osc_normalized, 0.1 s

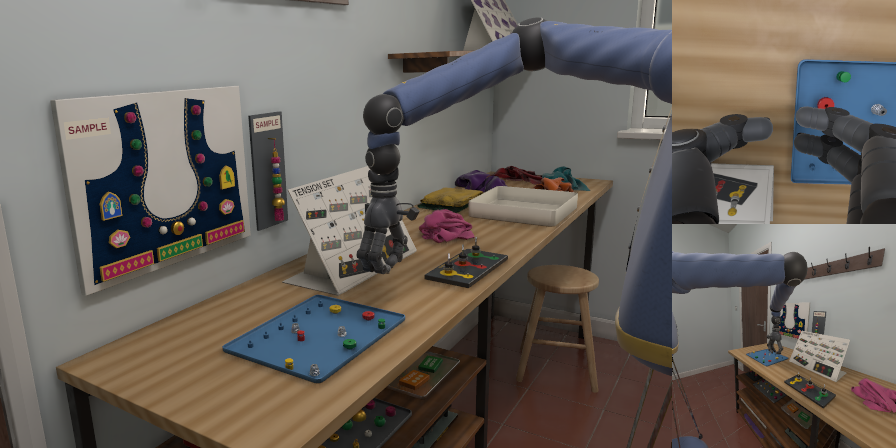R 746 -187 106, -1 0 -100, -2 100 0, 22, tips 0 -23 159, 15 21 160, -15 22 160. Camera 3 915 581, 61 -75 -26, -78 -62 -4

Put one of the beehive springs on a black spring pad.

[0.006, 0.142, -0.011, 0.000, 0.000, 0.000, 0.71, 0.000, 0.000, 0.000, 0.000, 0.000, 0.000, 0.000, 0.000, 0.000]
